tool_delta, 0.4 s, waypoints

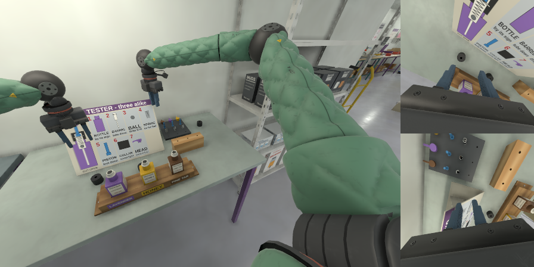R -245 290 692, 0 100 -1, 83 -1 -55, 24. L -470 328 412, 0 100 0, 69 0 72, 54. Base. Camera 540, 0 58 82, 100 -1 0

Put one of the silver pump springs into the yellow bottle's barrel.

R568472643500501500504 L500500500
